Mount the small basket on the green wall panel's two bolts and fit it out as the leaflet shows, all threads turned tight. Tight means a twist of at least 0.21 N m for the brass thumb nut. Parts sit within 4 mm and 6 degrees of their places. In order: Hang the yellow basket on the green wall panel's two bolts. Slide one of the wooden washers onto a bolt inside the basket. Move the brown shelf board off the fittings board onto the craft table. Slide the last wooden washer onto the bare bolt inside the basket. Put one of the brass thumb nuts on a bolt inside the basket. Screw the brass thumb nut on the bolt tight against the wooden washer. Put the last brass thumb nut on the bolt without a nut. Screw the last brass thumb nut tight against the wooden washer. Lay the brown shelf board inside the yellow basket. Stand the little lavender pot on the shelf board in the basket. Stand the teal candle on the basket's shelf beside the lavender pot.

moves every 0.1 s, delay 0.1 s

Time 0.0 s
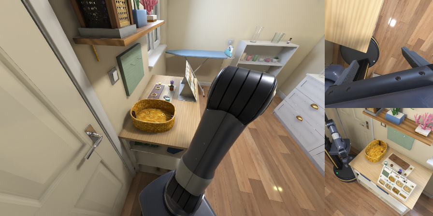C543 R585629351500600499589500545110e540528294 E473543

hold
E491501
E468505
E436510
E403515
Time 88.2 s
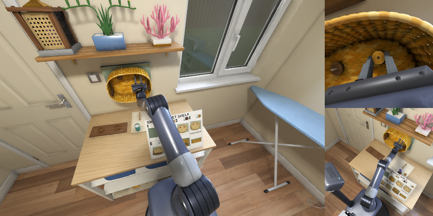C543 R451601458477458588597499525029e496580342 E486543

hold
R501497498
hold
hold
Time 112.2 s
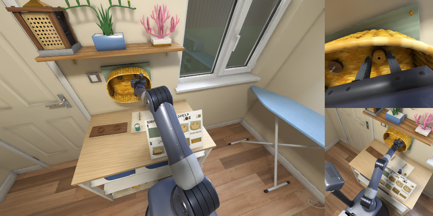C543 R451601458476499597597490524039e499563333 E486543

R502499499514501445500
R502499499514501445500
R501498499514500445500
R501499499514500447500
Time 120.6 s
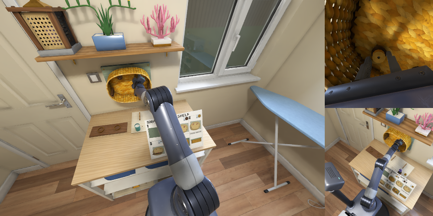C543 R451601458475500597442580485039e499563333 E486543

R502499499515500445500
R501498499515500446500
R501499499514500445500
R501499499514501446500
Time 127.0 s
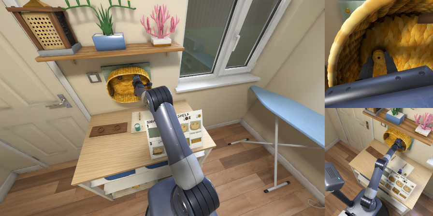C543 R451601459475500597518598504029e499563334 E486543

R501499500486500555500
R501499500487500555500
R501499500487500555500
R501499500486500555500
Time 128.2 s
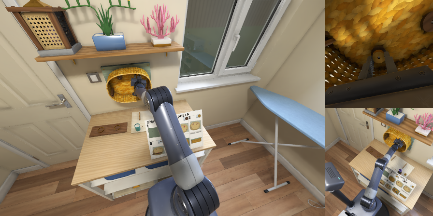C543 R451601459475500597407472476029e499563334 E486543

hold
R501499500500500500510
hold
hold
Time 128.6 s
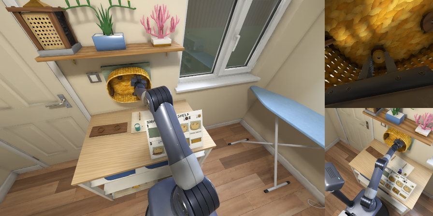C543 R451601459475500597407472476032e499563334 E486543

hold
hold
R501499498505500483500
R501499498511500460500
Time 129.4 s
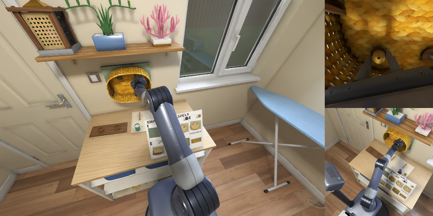C543 R451601459475500597412543477039e499563334 E486543

R501499499515500445500
R501499499514500444500
R501499499514500444500
R501498499515500444500
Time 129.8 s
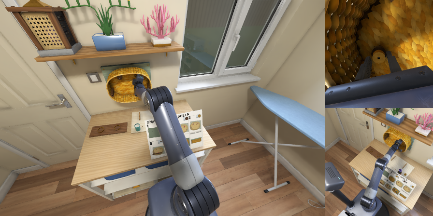C543 R451601459475500597465593491039e499563334 E486543

R501499499515500443500
R501499499514501445500
R501499499515501445500
R501499499515500445500
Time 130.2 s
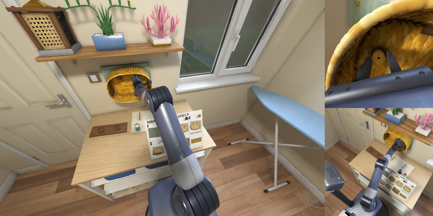C543 R451601459475500597548587512039e499563334 E486543

R501499499514500445500
R501498499514500445500
R501499499515501444500
R502499499515501444500
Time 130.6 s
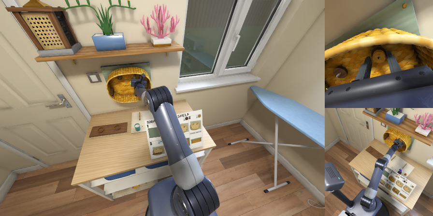C543 R451601459475500597596508525039e499563334 E486543

R501499499510500461500
R501498499504500483500
hold
R501499499
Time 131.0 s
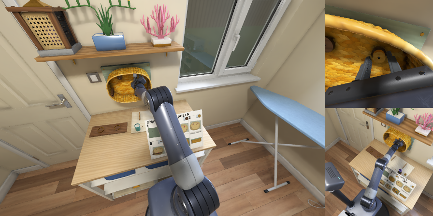C543 R451601459475500597585452522039e499563334 E486543

hold
hold
hold
hold
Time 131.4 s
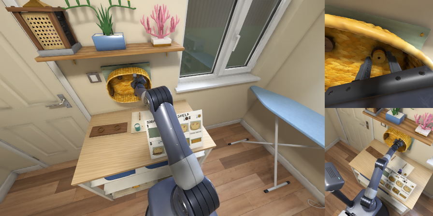C543 R451601459475500597585452522039e499563334 E486543

hold
hold
hold
hold
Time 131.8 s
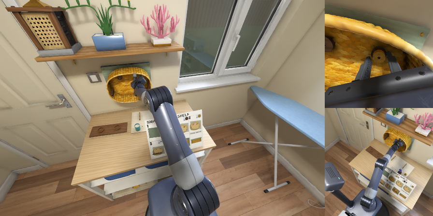C543 R451601459475500597585452522039e499563334 E486543

hold
hold
hold
R501499499500500500461
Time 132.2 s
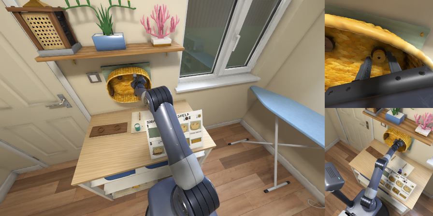C543 R451601459475500597585452522039e499563334 E486543

hold
hold
R501499499
hold
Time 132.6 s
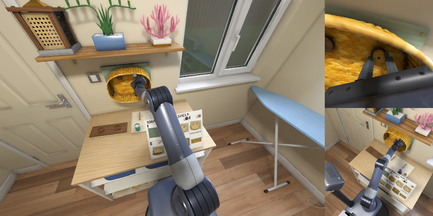C543 R451601459475500597585452522029e499563334 E486543

hold
R501499499498500509500
R501499499492500530500
R501499499488500548500
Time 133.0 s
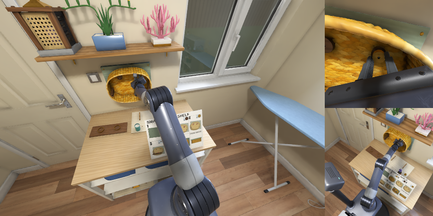C543 R451601459475500597586453522029e499563334 E486543

R501499499486500555500
R501499499486499557500
R501499499486499556500
R501499499486499556500
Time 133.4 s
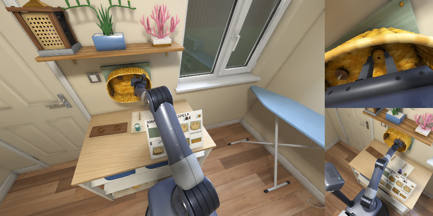C543 R451601459476500597591535523029e499563334 E486543

R501499499486499557500
R501499499486499557500
R501499499486499557500
R501499499486499557500
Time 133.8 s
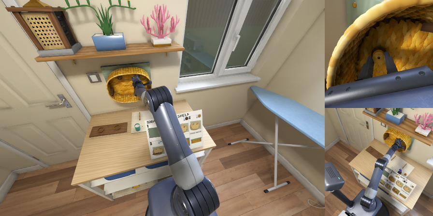C543 R451601459476500597533594508029e499563334 E486543

R501499499486500557500
R501499499486500557500
R501499499486500557500
R501499499488500549500
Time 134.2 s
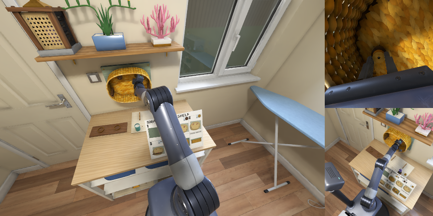C543 R451601459475500597451586487029e499563334 E486543

R501499499494500526500
hold
hold
R501499499494500524500
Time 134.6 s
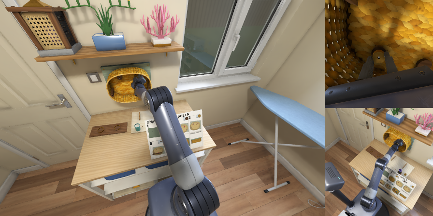C543 R451601459475500597420556480029e499563334 E486543

R501499499489500543500
R501499499492500532500
R501499499496500514500
hold
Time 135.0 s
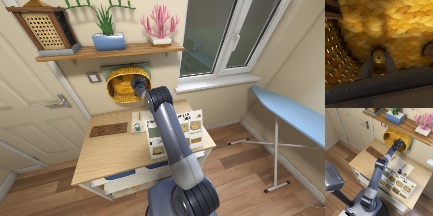C543 R451601459475500597405520476029e499563334 E486543

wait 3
R501498499
hold
hold
R501497499500500502517
hold
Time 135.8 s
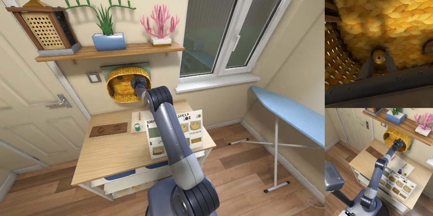C543 R451601459475500597405518476029e499563334 E486543

hold
R501500499
hold
hold
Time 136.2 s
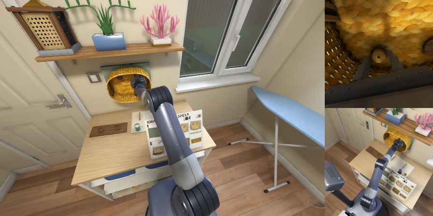C543 R451601459475500597404516476046e499563334 E486543

R502499495
R504499488
R506498478
R509498469
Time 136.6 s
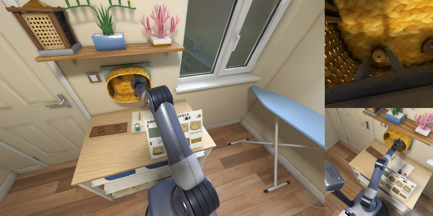C543 R451601457475500597404516476046e499561332 E486543

R510499465
R510499465
R509499471
R507499479
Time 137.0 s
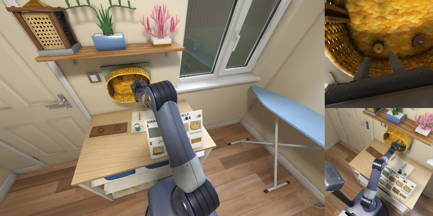C543 R455601442475500597404516475046e502552324 E486543

R504500487
R502499494
hold
hold
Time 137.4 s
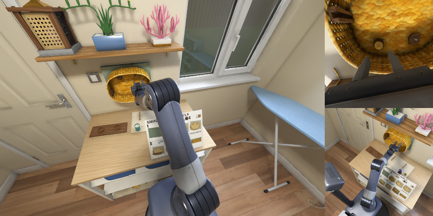C543 R456601436475500597404516476046e503548321 E486543

R505504499498499497500
R510511498495498494500
R517518496492497490500
R522525495489497486500
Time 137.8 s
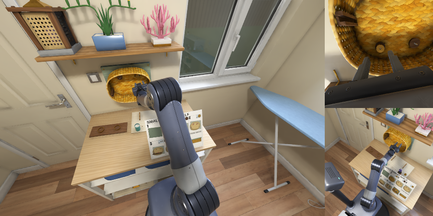C543 R458603436474505596406519474046e504548321 E486543

R527530495487497484500
R530535495485496483500
R531537496483495482500
R531537496483495482500
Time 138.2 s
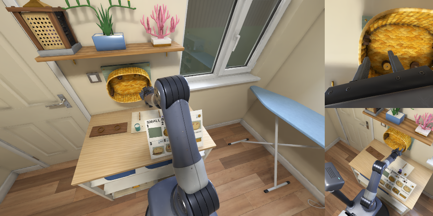C543 R470619434473533590415536461046e510545321 E486543

R531536496484494483500
R532536497483493484500
R532535498483491485500
R533536499484489485500
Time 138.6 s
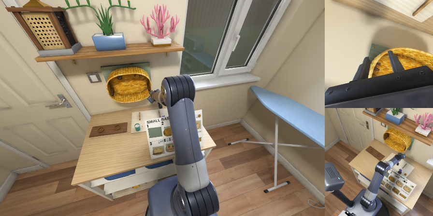C543 R482633433476558578428544446046e515546324 E486543

R533537499484487485500
R534537499484487486500
R535536498483487486500
R535536496483486487500
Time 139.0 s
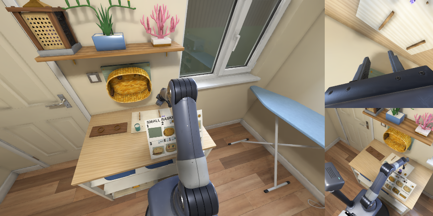C543 R498651433480582554453540421046e520553332 E486543

R535537493484486487500
R535537490484486488500
R532537486483486488500
R526534483483487489500
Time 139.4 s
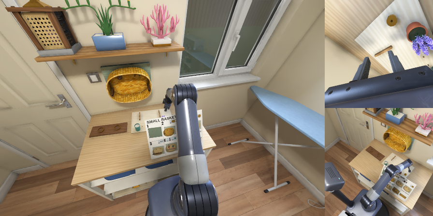C543 R511666430487594530475527407046e526564342 E486543

R519530480484489491500
R513524480487491493500
R507516484490493495500
R503509489494496497500
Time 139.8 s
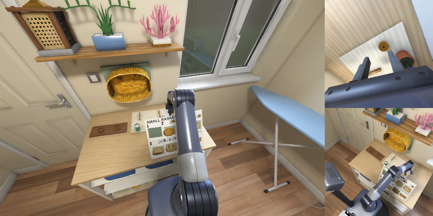C543 R520679422497600506495506400046e527575348 E486543

R501505494497498498500
R500501497
hold
hold
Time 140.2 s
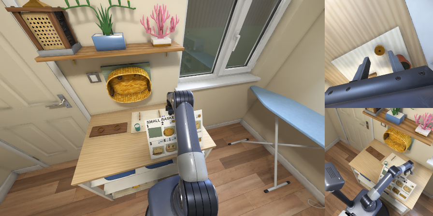C543 R521682419500600500499500400046e526577349 E486543

hold
hold
R500499500
hold
hold
R500500499
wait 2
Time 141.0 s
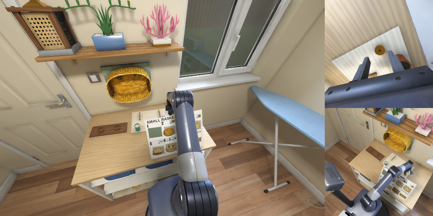C543 R521682420500600500499500400046e526577349 E486543

R500506499
R500513498
R501518497
R501520497
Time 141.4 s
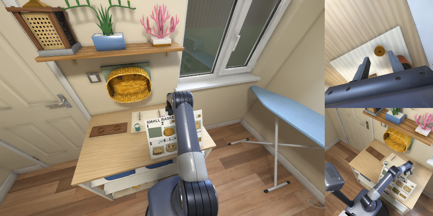C543 R521685419500600500499500400046e526579350 E486543

R501517498
R500512499
R500506499
hold
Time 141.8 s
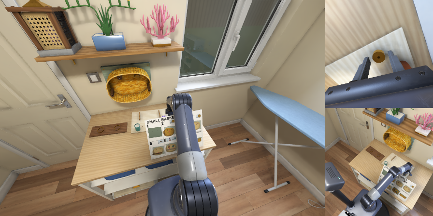C543 R521692419500600500499500400046e526583351 E486543

hold
hold
R501499500500500500460
R501499500500500500460
R500499499500500500460
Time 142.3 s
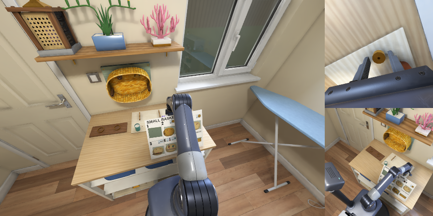C543 R521693419500600500499500400041e526584351 E486543

R500499499500500500463
hold
hold
R500494499
R500485499
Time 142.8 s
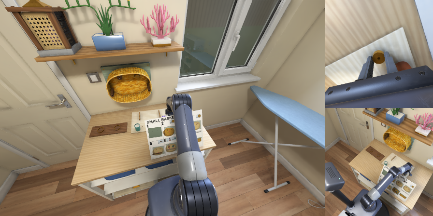C543 R521693419500600500499500400029e526584351 E486543

R499474501502496501500
R497463505505489502500
R492463508508481503500
R486470511512473503500
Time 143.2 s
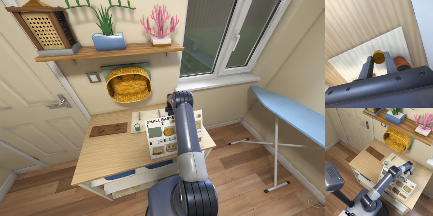C543 R520686419499600502504502400029e526577348 E486543

R480476512515468503500
R477477511517467502500
R475477509518468500500
R473476507518468497500
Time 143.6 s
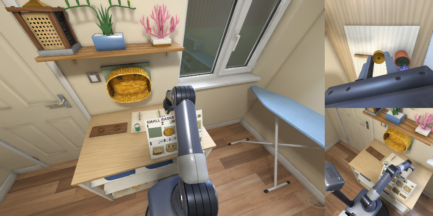C543 R513673425490598519543521412029e525567343 E486543

R472475506519468495500
R471475505519468493500
R470475504520469491500
R470475503521470489500
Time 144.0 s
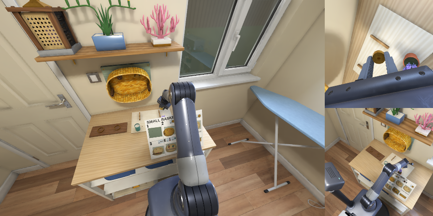C543 R500662429480589540582537457029e521559337 E486543

R471475501521471487500
R470475500522472485500
R471476500522473483500
R472477500523474481500
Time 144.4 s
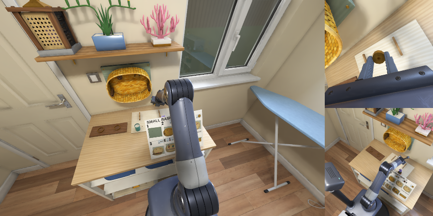C543 R486651430475578557597525508029e517553331 E486543

R472477499523475480500
R473477499523477479500
R477480499519482481500
R485487499513489488500
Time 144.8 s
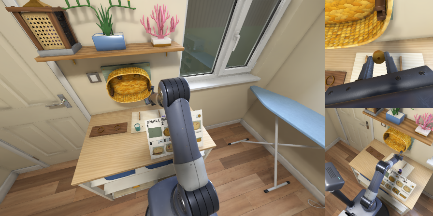C543 R476643430473566570590493542029e512550327 E486543

R491492499508493493500
R494494499506495495500
R494494499505496495500
R493493499505496494500
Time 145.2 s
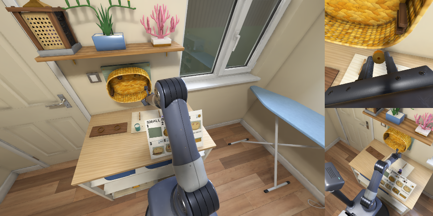C543 R469638430471557577578467554029e509549325 E486543

R493493499506496494500
R494493499506496494500
R491491499508495491500
R482484499515490484500
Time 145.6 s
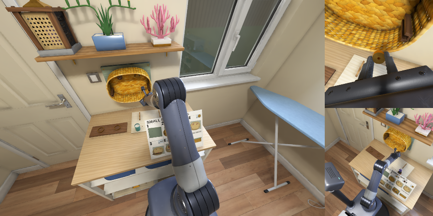C543 R466635430470553579571456556029e508549324 E486543

R474478499521486478500
R470475499524485475500
R468473499525487474500
R466472499525489473500
